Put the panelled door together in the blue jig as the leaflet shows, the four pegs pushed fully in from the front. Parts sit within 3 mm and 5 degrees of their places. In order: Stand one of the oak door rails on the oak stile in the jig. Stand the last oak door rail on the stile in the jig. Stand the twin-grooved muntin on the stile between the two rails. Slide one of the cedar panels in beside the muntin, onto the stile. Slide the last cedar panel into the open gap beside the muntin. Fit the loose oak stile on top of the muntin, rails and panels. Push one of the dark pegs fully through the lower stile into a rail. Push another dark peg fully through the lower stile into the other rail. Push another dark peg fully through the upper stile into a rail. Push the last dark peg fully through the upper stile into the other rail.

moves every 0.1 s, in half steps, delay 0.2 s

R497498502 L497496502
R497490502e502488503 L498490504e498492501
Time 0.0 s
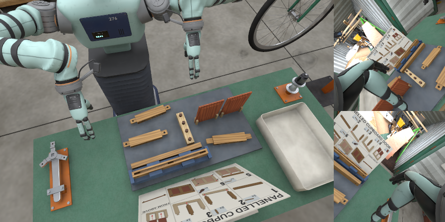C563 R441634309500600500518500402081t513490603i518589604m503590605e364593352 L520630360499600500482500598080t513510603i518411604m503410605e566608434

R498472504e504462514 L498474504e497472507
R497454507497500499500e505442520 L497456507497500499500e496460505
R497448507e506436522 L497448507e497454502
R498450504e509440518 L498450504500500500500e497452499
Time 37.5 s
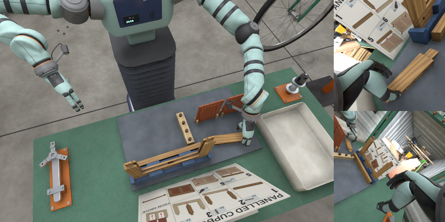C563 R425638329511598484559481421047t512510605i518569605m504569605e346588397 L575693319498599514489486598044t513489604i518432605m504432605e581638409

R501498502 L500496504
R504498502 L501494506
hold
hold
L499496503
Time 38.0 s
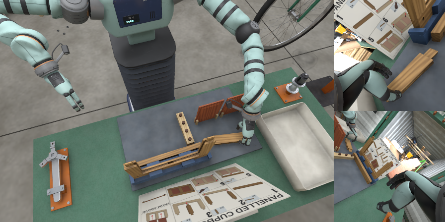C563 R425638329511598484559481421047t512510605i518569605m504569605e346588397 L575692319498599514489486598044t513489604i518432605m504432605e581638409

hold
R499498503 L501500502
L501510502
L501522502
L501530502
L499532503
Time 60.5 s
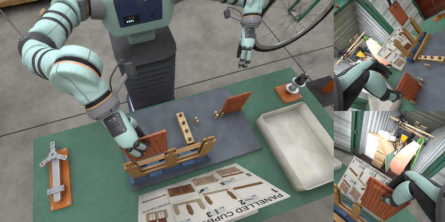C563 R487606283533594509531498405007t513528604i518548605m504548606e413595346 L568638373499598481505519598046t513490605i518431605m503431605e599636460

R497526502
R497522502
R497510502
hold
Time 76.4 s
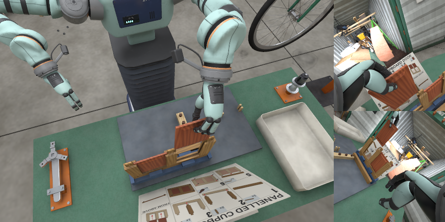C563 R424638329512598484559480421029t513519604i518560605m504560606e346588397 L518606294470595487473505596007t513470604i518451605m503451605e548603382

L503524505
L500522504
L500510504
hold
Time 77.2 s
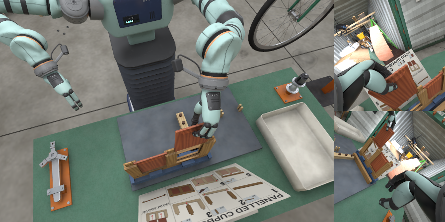C563 R424638329512598484559480421029t513519604i518560605m504560606e346588398 L518613294470595487473504596007t513470605i518451605m503451605e551608383

L502504503502500499500t500487496
L500504504
L500504504
hold
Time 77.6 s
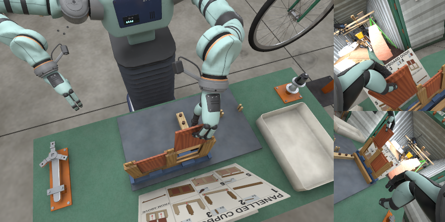C563 R424638329512598484559480421029t513519604i518560605m504560606e346588397 L518615294470595489474503596007t513471605i518451605m503451605e551609383

L502498503
L502498503
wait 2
L502508503
L502520503
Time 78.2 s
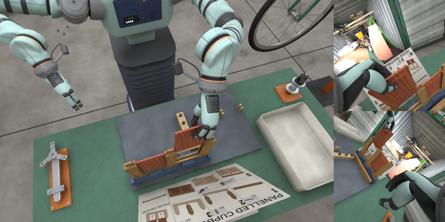C563 R424638329512598484559480421029t513519604i518560605m504560606e346588397 L518616294470595489474503596007t513471605i518451605m503451605e551610383

L502536503
L502548503501500502500
L502556503
L501558502
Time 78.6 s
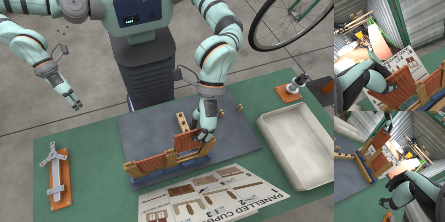C563 R424638329512598484559480421029t513519604i518560605m504560606e346588397 L518623294470595489474503596007t513471605i518451605m503451605e552613383

L501558502
L502556503501502502500
L502556503
L503554501
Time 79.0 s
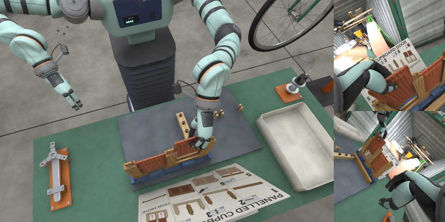C563 R424638329512598484559480421029t513519604i518560605m504560606e346588397 L518636294469595490474502597007t513471605i518451605m503451605e554622384

L501546502
L502536503
L502524503502500499500
L500516504
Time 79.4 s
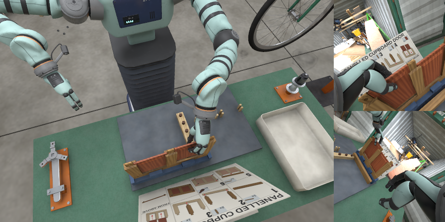C563 R424638329512598484559480421029t513519604i518560605m504560606e346588398 L518648294469595490475501597007t513471605i518451605m503451605e554629386

L500512504
L502506503
Lt500486495i500507498
hold
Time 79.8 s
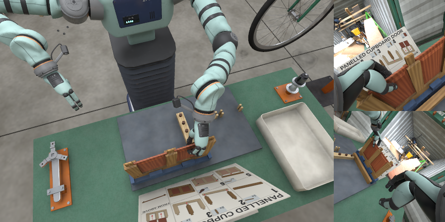C563 R424638329512598484559480421029t513519604i518560605m504560606e346588398 L518652294469595491475501597007t513471605i518451605m503451605e554631386

hold
Lt500493498i499504499m500503499
Lt500501500i499500500m500501500
L502500503i500499500m500499500
Lt500502500i500498500m500498500
Lt500502500m500497500
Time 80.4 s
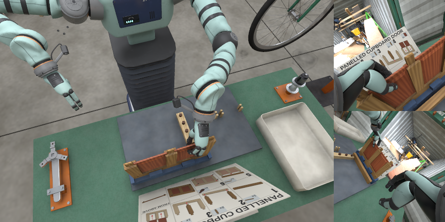C563 R424638329512598484559480421029t513519604i518560605m504560606e346588397 L518652294469595491475501597009t513472605i518450605m503451605e554631386

Lt500503500i500497500m500497500
Lt500508500i500492500m500492500
Li500492500m500492500
hold
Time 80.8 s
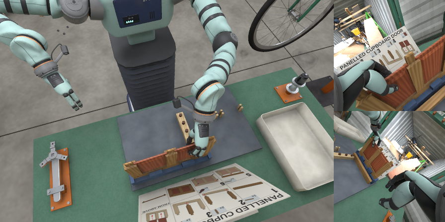C563 R424638329512598484559480421029t513519604i518560605m504560606e346588397 L518653294469595491475501597015t513475605i518447605m503447605e554632386

Lm501497500
hold
hold
R504500500500502500500t500494500i500505500m500505499 L501492502
R510508496500508500500t500492500i500508500m500508499 L501482502
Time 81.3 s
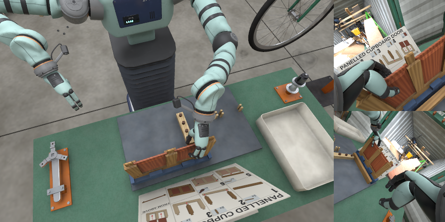C563 R424638329512598484559480421029t513519604i518560605m504560606e346588397 L518653294469595491475501597028t513481605i518440605m503440605e554632386

R518520487502514499500 L502468503
R527530479504522495500 L502452503
R533538473505528492500 L505442509
R538544470505532492500 L511436519498502497500
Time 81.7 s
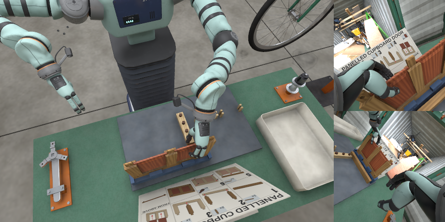C563 R426641327512598485554481418042t512513604i518567605m504567605e347591393 L518649294469595491474501597028t513481605i518440605m504440605e554630386

R540546469505534492500 L522438536497504495500
R541544471503532493500 L534448556496506493500
R539544472504532495500e548558436 L544464572496508493500
R539546472506532494500 L550482582496508490500
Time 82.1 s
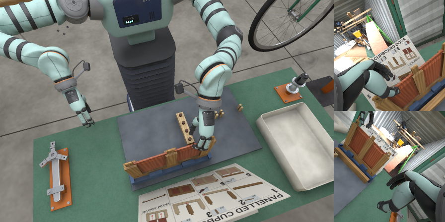C563 R434651320514598486532482407044t512511604i518568605m504568605e351605378 L521637297471595490476503597028t513481605i518440605m504440605e558625387

R539546472505532492500 L553496587498508489500
R538546470505534492500 L554504589498510489500
R537546468506534494500 L554506589496510490500
R537546468504532495500 L553506587496510490500
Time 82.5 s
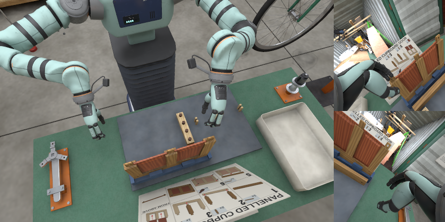C563 R442661313516598487508486401044t512511604i518568605m504568605e362618365 L531632314478597488482508598028t513481605i518440605m504440605e573627397

R538546470503532493500 L554508589499510491500
R538546470505532492500 L554506589499508491500
R537546468506532494500 L552506590498508489500
R535546469506532494500 L552506590498510489500e540508593
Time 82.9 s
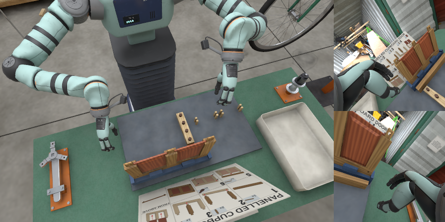C563 R450672306518598487483490402045t512511604i518568605m504568605e375629357 L543634333484598485489513599028t513481605i518440605m504440605e588631414

R533546470505532492500 L554506589498510489500
R533544470503530493500 L553508587498508489500
R528536476503526493500 L550508586496508490500
R518522484502518496500 L548506583496508490500e511508606
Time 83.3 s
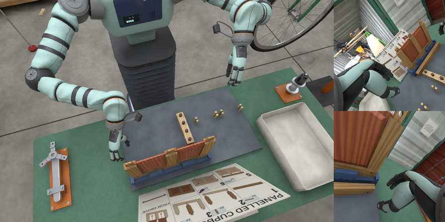C563 R459683298520597488459497409045t512511604i518568605m504568605e390637353 L555636352491598483497517598028t513481605i518440605m504440605e597632435

R509512492501510497500 L538504570499506491500e503512585
L526502550501504495500e498510555
L515500528e498506532
L505500511501502497500e499502510
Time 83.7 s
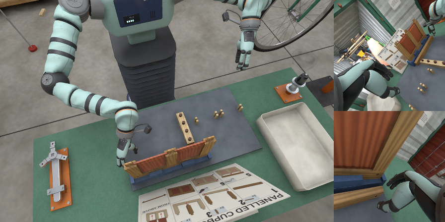C563 R464689294521597487446500416045t512511604i518568605m504568605e399641352 L566637369497598480504521598028t513481605i518440605m504440605e600633458

hold
hold
hold
hold
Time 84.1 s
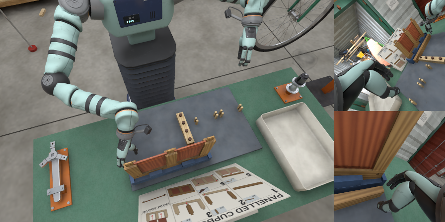C563 R464690294521597487446500416045t512511604i518568605m504568605e399642351 L568638372499598480506520598028t513481605i518440605m504440605e600634462

hold
R497496499 L494496501
hold
hold
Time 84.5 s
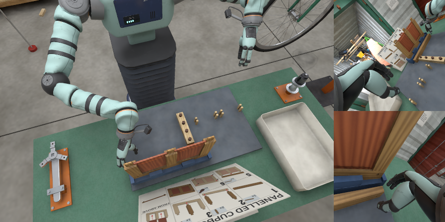C563 R464689294521597487446500416045t512511604i518568605m504568605e399641351 L568638372499598480506520598028t513481605i518440605m504440605e600634462

hold
R497508502 Lt500503500i500497500m500497500
R495518503
R495524503e504506502
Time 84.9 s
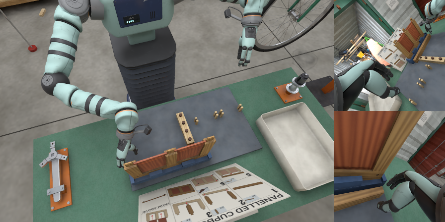C563 R464690294521597487446500416045t512511604i518568605m504568605e399641351 L568638372499598480506520598028t513481605i518440605m504440605e600634462

R497528502
R498528501
R498528501
R497524502
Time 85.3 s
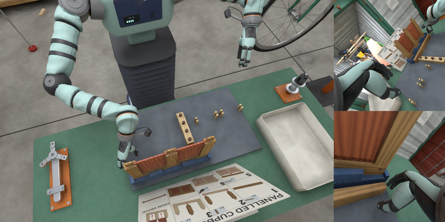C563 R463696294521597487446500416045t512511604i518568605m504568605e399643352 L568638372499598480506520598034t513484605i518437605m504437605e600634462

R498518504
R502508508
R508500514
R513496518
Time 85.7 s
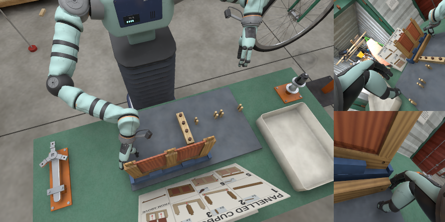C563 R463701294521597487446500416045t512511604i518568605m504568605e400646353 L568638372499598480506520598034t513484605i518437605m504437605e600634462

R517496520500502500500
R518496522
R517496525
R516498523i500499500
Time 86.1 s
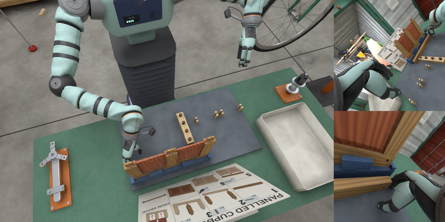C563 R467701298521597486445500416045t512511604i518569605m504568605e402647354 L568638372499598480506520598034t513484605i518437605m504437605e600634462

R515498521
R518498522e513500499
R518498522
R518496522
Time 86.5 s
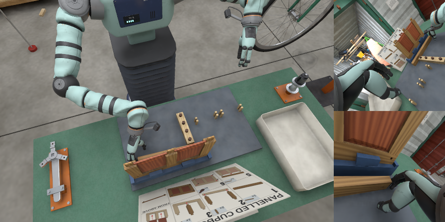C563 R470701302521597486445500416045t512511604i518568605m504568605e404649354 L568638372499598480506520598034t513484605i518437605m504437605e600634462

R516496523i500498500
R516496523i500498501
R515498521
R513498518
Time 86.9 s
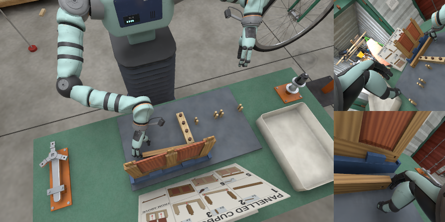C563 R475701307521597486445500416045t512511604i518568605m504568605e407650354 L568638372499598480506520598034t513484605i518437605m504437605e600634462

R511496514 L497498499
R505488509 L494506490501498502500
R499478503i500500499 L488518477502498503500
R497464499500498500500 L481534458503498505500
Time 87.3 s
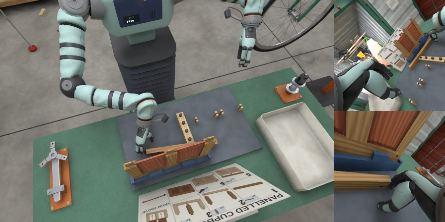C563 R478701310521597486445500416044t512511604i518567606m504568605e409651355 L568638372498598480505520598034t513484605i518437605m504437605e600634462

R496454498500496500500 L476546442504496507500
R497458495500490500500 L473552432505496509500e481544427
R501468495500482500500t500503500i500497500m500498500e487476489 L471556429505496509500e473552425
R505480492500474500500t500505500i500496500m500496500e483476492 L471558429505496509500e465552428
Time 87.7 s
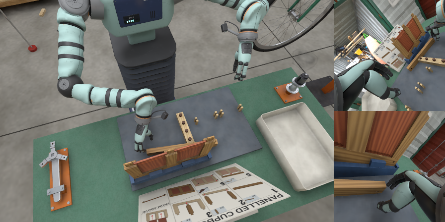C563 R478693310521597487448500415044t512511604i518567605m504568605e408649354 L564647361494598483502517599034t513484605i518437605m504437605e599637453

R506488491499468498500 L471558429505496509500
R506494491499466498500t500501500i500499500m499500500 L471560429505496509500
R508496490500464500500t500505499i500496499m500499500 L471560429505494509500
R508496490500464500500t500501500i500499500m500500501 L471560426505494509500
